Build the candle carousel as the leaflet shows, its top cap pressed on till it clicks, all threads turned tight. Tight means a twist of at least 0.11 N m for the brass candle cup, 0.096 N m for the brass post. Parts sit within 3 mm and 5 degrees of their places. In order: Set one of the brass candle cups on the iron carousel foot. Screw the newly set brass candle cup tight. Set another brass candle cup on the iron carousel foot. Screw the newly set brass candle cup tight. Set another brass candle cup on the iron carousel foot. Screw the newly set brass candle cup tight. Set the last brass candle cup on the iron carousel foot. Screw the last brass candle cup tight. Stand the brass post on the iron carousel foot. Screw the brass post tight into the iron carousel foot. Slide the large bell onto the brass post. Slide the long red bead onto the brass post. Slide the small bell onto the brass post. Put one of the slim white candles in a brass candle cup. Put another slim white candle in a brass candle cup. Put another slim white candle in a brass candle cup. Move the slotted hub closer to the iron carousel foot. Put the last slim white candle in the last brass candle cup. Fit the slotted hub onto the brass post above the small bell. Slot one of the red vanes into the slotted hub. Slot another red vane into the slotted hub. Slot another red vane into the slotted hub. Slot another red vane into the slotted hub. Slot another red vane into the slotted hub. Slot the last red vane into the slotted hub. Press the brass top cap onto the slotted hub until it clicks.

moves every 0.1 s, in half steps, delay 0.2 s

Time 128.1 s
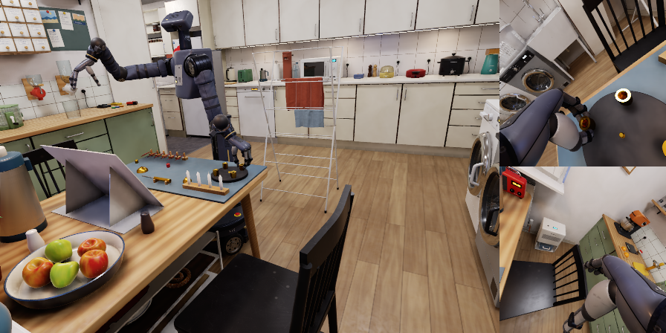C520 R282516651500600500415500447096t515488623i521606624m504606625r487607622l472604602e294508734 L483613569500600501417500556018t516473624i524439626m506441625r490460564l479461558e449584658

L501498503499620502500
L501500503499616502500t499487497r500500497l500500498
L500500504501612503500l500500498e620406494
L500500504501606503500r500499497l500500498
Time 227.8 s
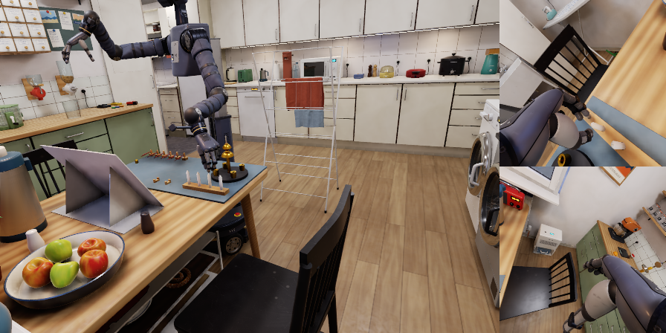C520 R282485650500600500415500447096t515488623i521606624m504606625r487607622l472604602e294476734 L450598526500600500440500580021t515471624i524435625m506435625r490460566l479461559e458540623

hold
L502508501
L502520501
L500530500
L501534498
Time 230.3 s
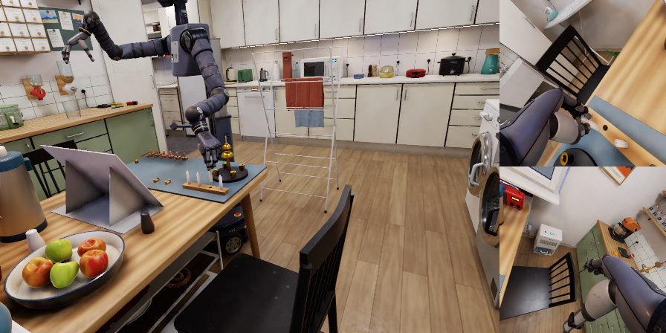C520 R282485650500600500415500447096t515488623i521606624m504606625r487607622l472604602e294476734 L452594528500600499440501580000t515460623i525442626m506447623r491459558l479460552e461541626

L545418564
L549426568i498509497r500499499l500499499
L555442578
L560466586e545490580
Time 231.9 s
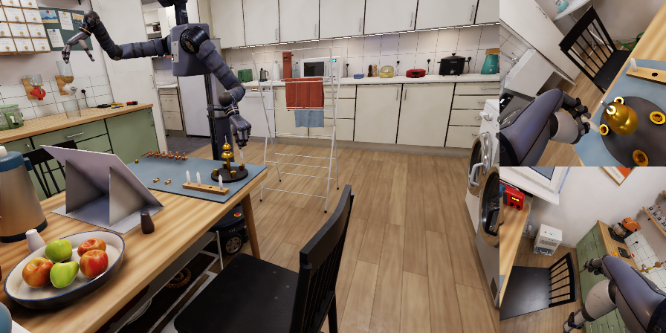C520 R282485651500600500415500447096t515488623i521606624m504606625r487607622l472604602e294476734 L482592569500600500441500580000t515459623i525441626m506448623r490458556l478458551e478540670

Lt500492498i498510497m500500501r500499499
hold
L501500503497500501500
L502504505491500504500
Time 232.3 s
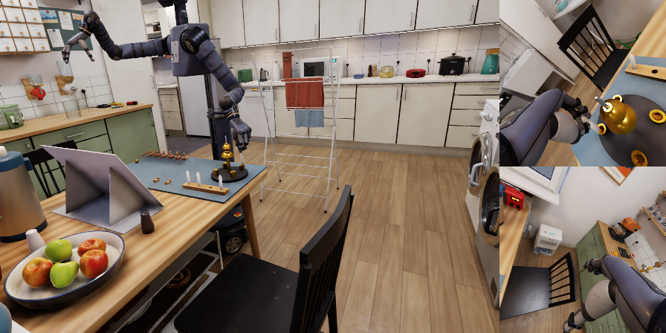C520 R282485651500600500415500447096t515488623i521606624m504606625r487607622l472604602e294476734 L482593569500600500440500580000t515459623i525441626m506448623r490458556l478458551e478541670

L503508506487500507500t502490497m500503499
L503508506486500508500
L502506505490500506500
L501502503494500503500
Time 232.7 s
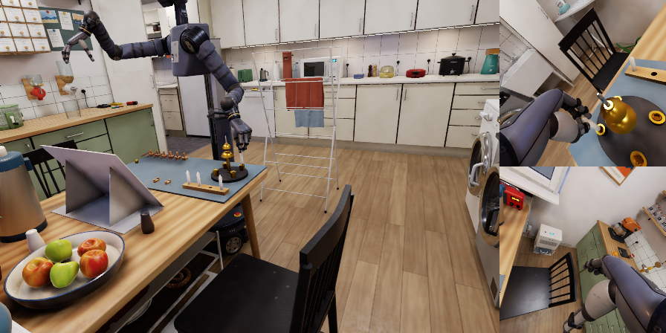C520 R282485650500600500415500447096t515488623i521606624m504606625r487607622l472604602e294476734 L482594570497600494441503580000t514459624i526442626m505447624r490457556l478458551e477541673

L500504500
L500508500
L500514500
L500516500
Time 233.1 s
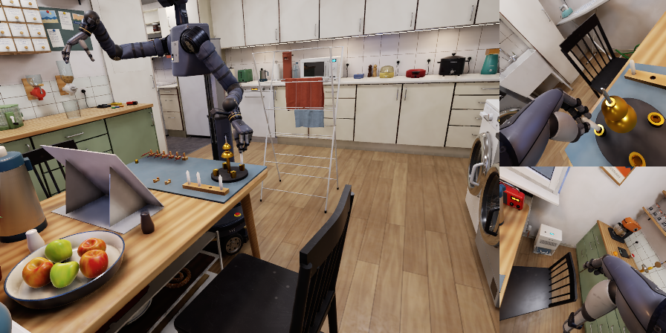C520 R282485651500600500415500447096t515488623i521606624m504606625r487607622l472604602e294476734 L482595570494599489440505580000t515459624i526442626m505448624r490457556l478458551e476541676

L500516500
L500516500
L500514500
hold
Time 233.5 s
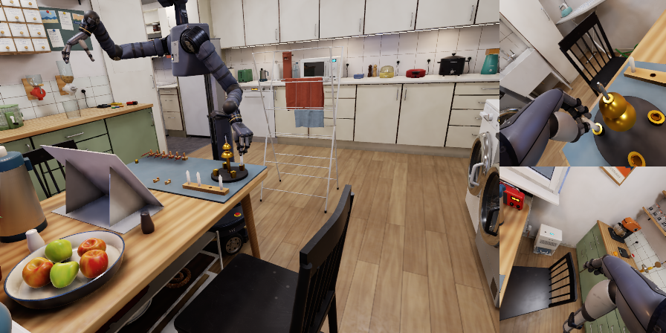C520 R282485651500600500415500447096t515488623i521606624m504606625r487607622l472604602e294476734 L483598570494599489440505580000t515459624i526442626m505448624r490457556l478458551e475541675

hold
hold
L500500500500496500500t501492497i497507498
L500500500500492500500t500497499i499503499m500501500
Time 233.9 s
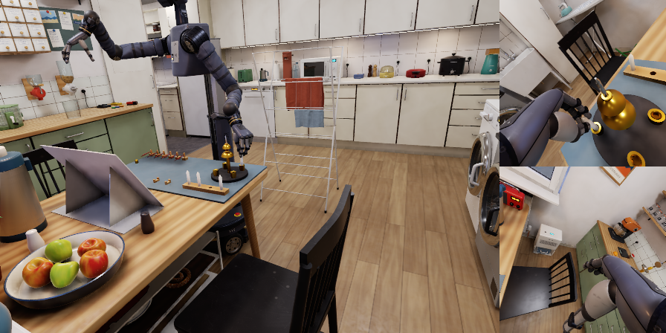C520 R282485651500600500415500447096t515488623i521606624m504606625r487607622l472604602e294476734 L482600570494599489440505580000t515459624i526442626m505448624r490457556l478458551e475542675

Lt500501500i500499500m500499500
L500496500t500502500i500498500m500498500
L500474500t500503500i500497500m500496500
L500446500t500504500i500497499m500495500
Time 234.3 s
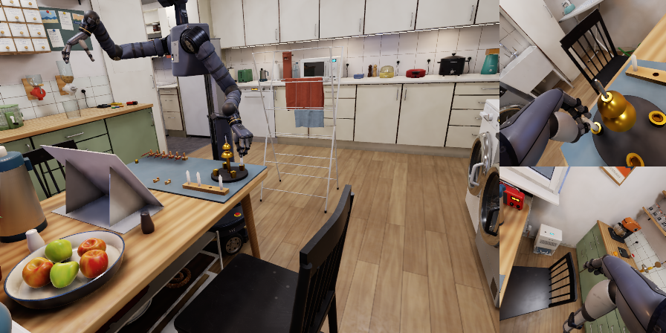C520 R282485651500600500415500447096t515488623i521606624m504606625r487607622l472604602e294476734 L482600570495599489438505578001t515460624i526441627m505448624r490457556l478458551e473543675

L502418501t500510500i500493498m500487501r500501502l500501501e529482502
L498400499i499495498m501486501r500502506l501502505e536480497
L488396489t500507500i498497498m501487501r500501504l500502504e531486481
L474404477503496499500i497501499m502491501r500501506l501501506e516496459
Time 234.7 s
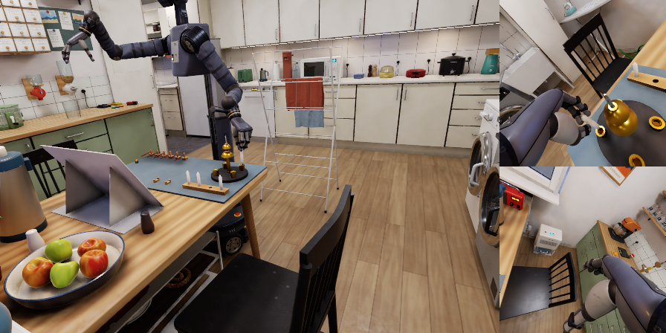C520 R282485650500600500415500447096t515488623i521606624m504606625r487607622l472604602e294476734 L483589570495599489437505578012t515465624i526435626m505442624r490457556l478458551e476541676

L451430457505480498500i497503499r500501505e484518418
L429460438505464498500i497504500m502497501r500501505l501500504e452536384
L417488427505458498500i497505500m501500501r500500502l500500502e432536371
L416508424505458498500i500503501m499505501r500500501e421524374
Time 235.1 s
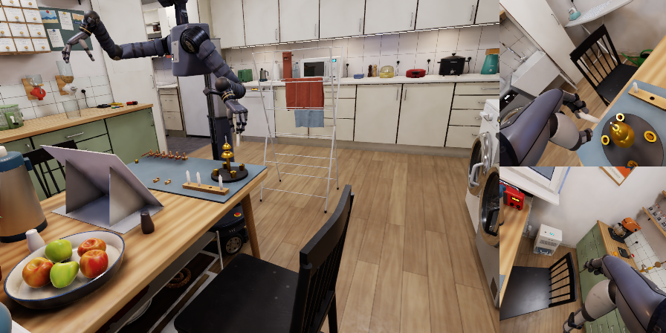C520 R282485651500600500415500447096t515488623i521606624m504606625r487607622l472604602e294476734 L477570566496599490433505574027t515471624i525430625m506429625r490459563l479461557e479540667

L419526428507458499500i501501501m499506500e413514385
L423540432507458499500e409506397
L429552438505460498500
L434562441504460500500m500501500
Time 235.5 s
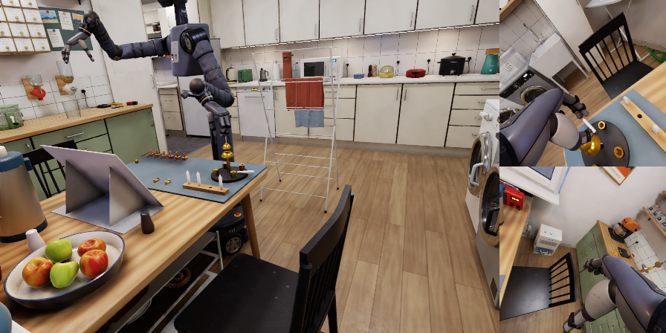C520 R282485650500600500415500447096t515488623i521606624m504606625r487607622l472604602e294476734 L460571551499600494414502550023t515472624i523435625m506432626r490460566l479461559e462546641

L441566446506460501500
L446564454506462501500
L458556465503474502500
L470550476500488500500
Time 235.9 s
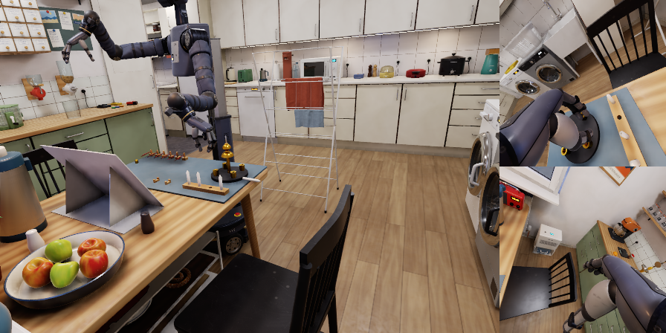C520 R282485650500600500415500447096t515488623i521606624m504606625r487607622l472604602e294476734 L445583538500600498403501522023t515472624i523434626m506434626r490460566l479461559e442544623

L484546487500496500500
L492542493
L497526498
hold
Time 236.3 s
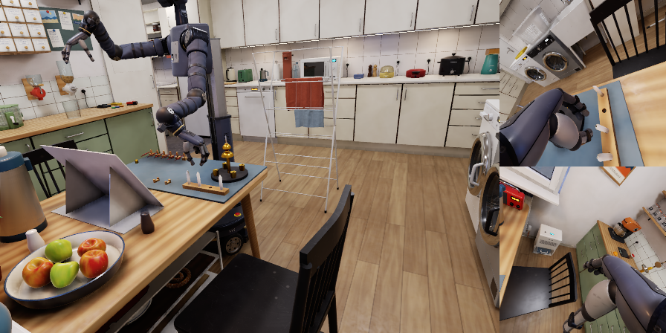C520 R282485650500600500415500447096t515488623i521606624m504606625r487607622l472604602e294476734 L438595533500600500400500510022t515472624i523434626m506434626r490460566l479461559e431539614

hold
hold
hold
hold
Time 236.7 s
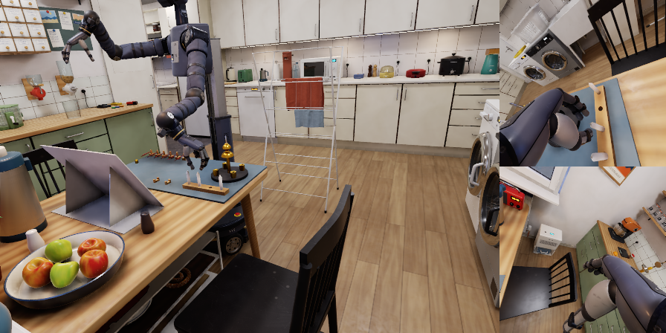C520 R282485650500600500415500447096t515488623i521606624m504606625r487607622l472604602e294476734 L438598532500600500400500510022t515472624i523434626m506434626r490460566l479461559e430538613

hold
L501514498
L502528497
L501534498
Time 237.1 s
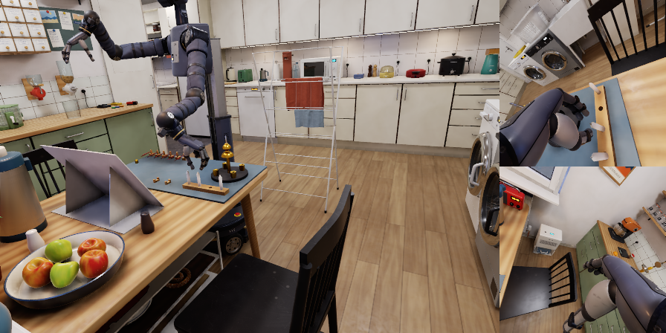C520 R282485650500600500415500447096t515488623i521606624m504606625r487607622l472604602e294476734 L438598532500600500400500510022t515472624i523434626m506434626r490460566l479461559e430538613

L501530498t500497500i500505500m500505500
L500522500t500496500i500506500
L500510500i500506500m500506500
L502504501t500496500i500506499m500506499
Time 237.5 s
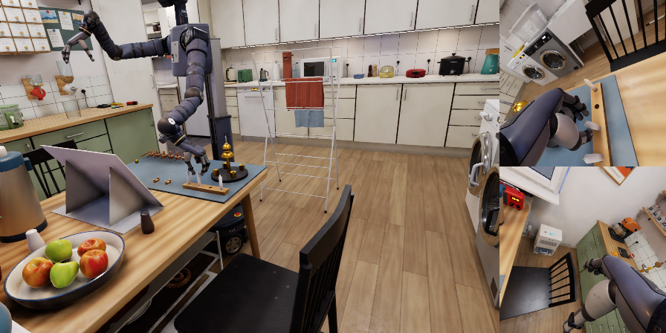C520 R282485650500600500415500447096t515488623i521606624m504606625r487607622l472604602e294476734 L438604532500600500400500510021t515471624i523435626m506436626r490460566l479461559e429537611

Lt500496501i500506500m500506500
Lt500496500i500505500m500505500
Lt501500500i500505500m500505500
Lt501496499i500502499m500501499
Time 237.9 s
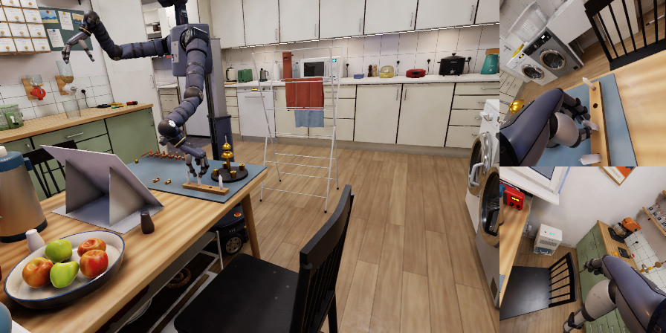C520 R282485651500600500415500447096t515488623i521606624m504606625r487607622l472604602e294476734 L438606532500600500400500510008t515466625i524443625m506443625r490460566l479461559e429537611

Lt501490497i499503498m500502498r500500499l500500499
Lt501485496i499503498m499503498r500500497l500500497
Lt501487496i499505498m499505498l501500497
Li499506498m499506497r500500497
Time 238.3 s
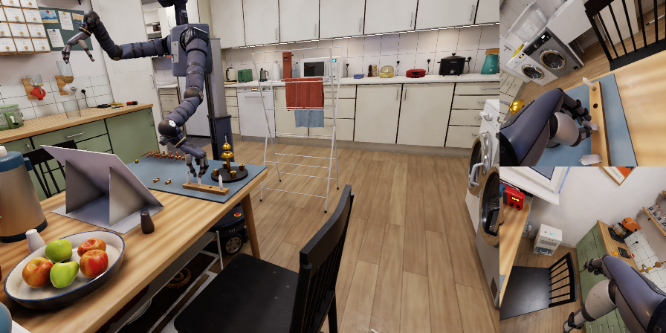C520 R282485650500600500415500447096t515488623i521606624m504606625r487607622l472604602e294476734 L438606532500600500400500510006t515466625i524446625m507445625r490460566l479461559e429537611

Li498507498m500506497r500500497l501499498
Ll500500498
Lr500500497l500500498
Lr500500497l500500498
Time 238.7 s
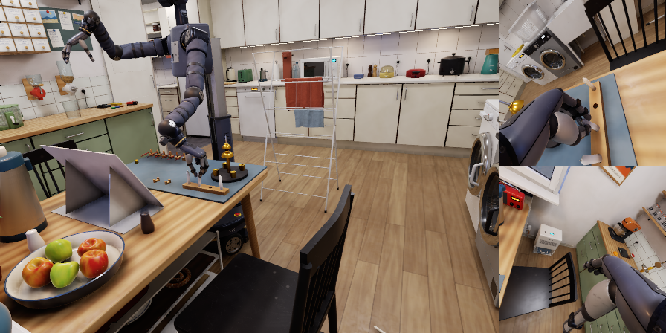C520 R282485650500600500415500447096t515488623i521606624m504606625r487607622l472604602e294476734 L438606532500600500400500510003t515463624i524445626m506446625r490460562l479460556e429537611

hold
L499490502m500505498r500499498l500499498
L501466503
L506442510
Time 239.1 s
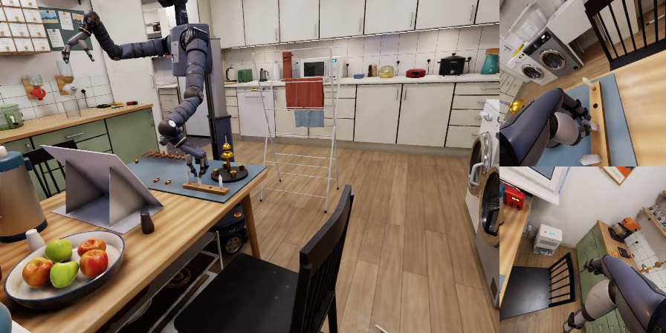C520 R282485650500600500415500447096t515488623i521606624m504606625r487607622l472604602e294476734 L438606532500600500400500510003t515463624i524445626m506446625r491460559l479460553e429537611

L516422534t500490497r499499499l500499499
L527416558
L534420574e552534563
L539428581r500499499
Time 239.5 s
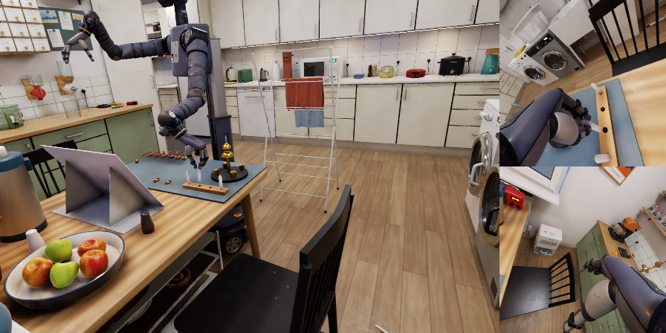C520 R282485650500600500415500447096t515488623i521606624m504606625r487607622l472604602e294476734 L440595535500600500400500510003t515463624i524445626m506446625r490459557l478459552e433541616

L543438588
L545446591e535524572
L548460595
L547476597
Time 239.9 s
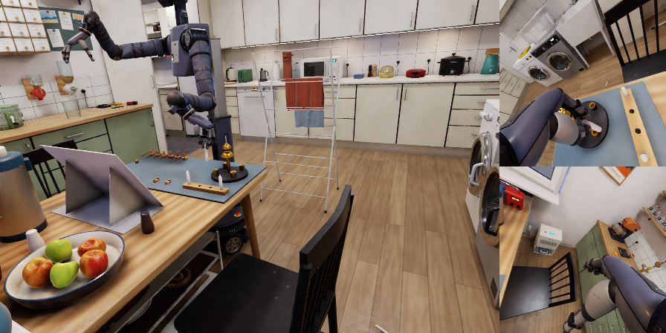C520 R282485651500600500415500447096t515488623i521606624m504606625r487607622l472604602e294476734 L448579551500600499400500510003t515464624i524445626m506446625r490458556l478458551e444547631

L544496590
L538518576
L526538551
L516552529
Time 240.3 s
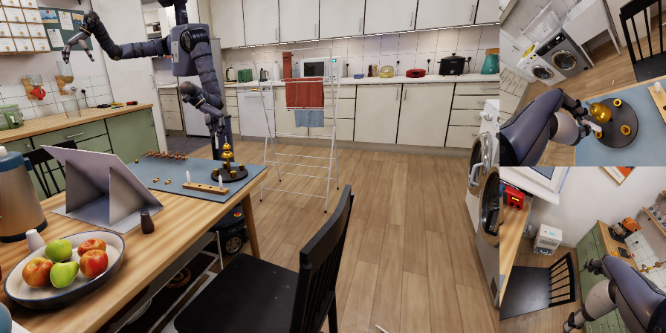C520 R282485651500600500415500447096t515488623i521606624m504606625r487607622l472604602e294476734 L458574571500600499400500510003t515464624i524445626m506446625r490458556l478458551e451551648

L507560513e502502529
L502562505e501502519
L501556503
L500544500
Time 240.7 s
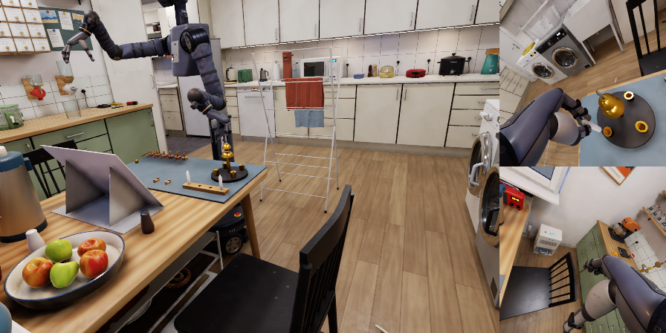C520 R282485651500600500415500447096t515488623i521606624m504606625r487607622l472604602e294476734 L462584578500600500400500510003t515464624i524445626m506446625r490458556l478458551e452552659

L500522500
L500506500
hold
hold
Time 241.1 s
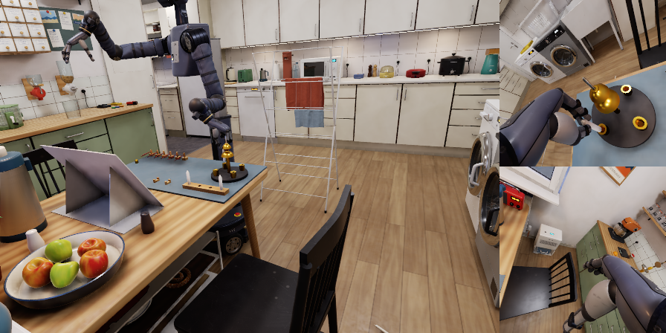C520 R282485651500600500415500447096t515488623i521606624m504606625r487607622l472604602e294476734 L462593579500600500400500510003t515464624i524445626m506446625r490458556l478458551e451552661

L498502499499500497500
L497506498498500492500
L494508499498500492500
L496508500499500493500
L498510499
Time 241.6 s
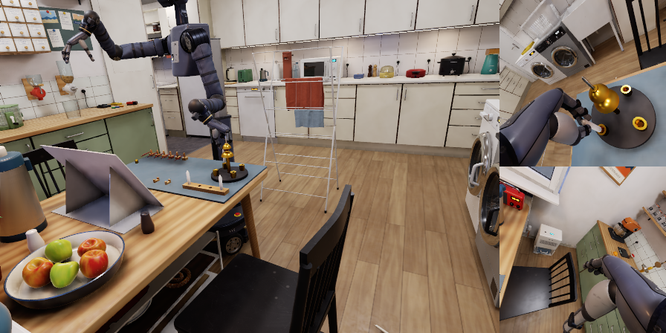C520 R282485651500600500415500447096t515488623i521606624m504606625r487607622l472604602e294476734 L462594578503600499401503510003t515464624i524445626m506446625r490458556l478458551e451552661

L500514500
L500516500
L500516500
L500516500
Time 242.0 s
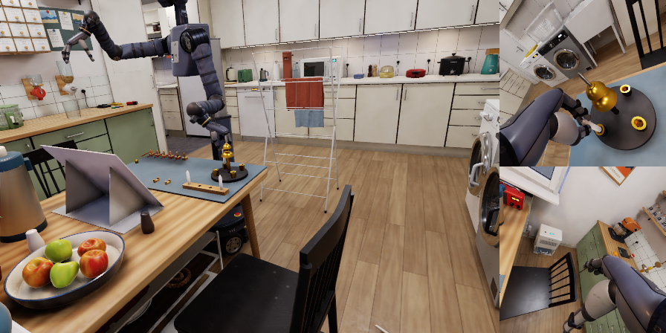C520 R282485651500600500415500447096t515488623i521606624m504606625r487607622l472604602e294476734 L461596578506600499401506510003t515464624i524445626m506446625r490458556l478458551e450553661

L500514500
L500508500
hold
hold
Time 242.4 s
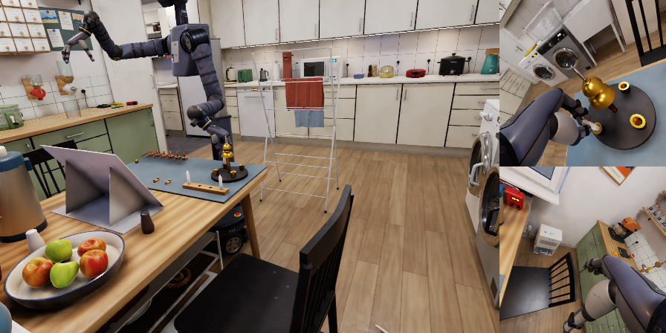C520 R282485650500600500415500447096t515488623i521606624m504606625r487607622l472604602e294476734 L461599578506600499401506510003t515464624i524445626m506446625r490458556l478458551e450553661

L500500500500496500500t501492498i499506498m500504498r500499500
L500500500500492500500t500497499i500502499m500501499r500499500
Lt500501500i500499500m500499500r500501500
L500496500t500502500i500497500m500498500r500501500
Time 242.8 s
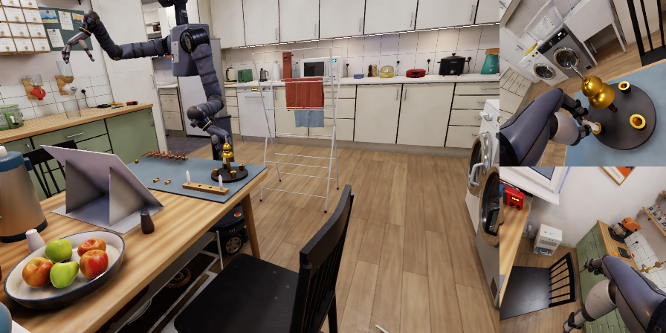C520 R282485651500600500415500447096t515488623i521606624m504606625r487607622l472604602e294476734 L461600578506600499400506508004t515464624i524445626m506446625r490457556l478458551e449553660

L502474501t500503500i500496500m500497500
L502444501t500504500i500496500m500496500
L500416500t500507500i499491500m500491500r500500503l501502502e515496490
L499398497t501504500i500493500r500501504l500502505e519494478
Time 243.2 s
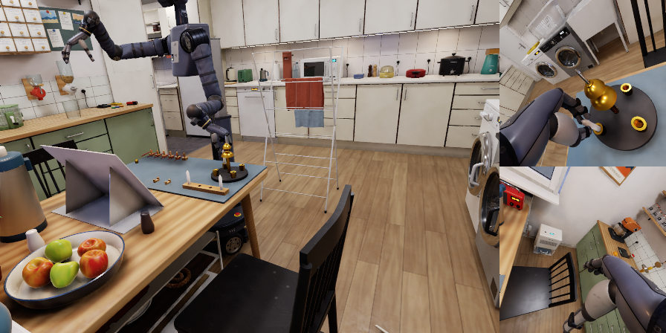C520 R282485650500600500415500447096t515488623i521606624m504606625r487607622l472604602e294476734 L461594578506600499400506506011t514468624i524441626m506442625r490458556l478458551e449553660

L501394487r500501507l501502505e513494459
L501400469500502500500i500499500l500501502e484498443
L501426436502510501500r500501504l500500502e474496428
L501456407501520503500r500500502l500500502e463492418
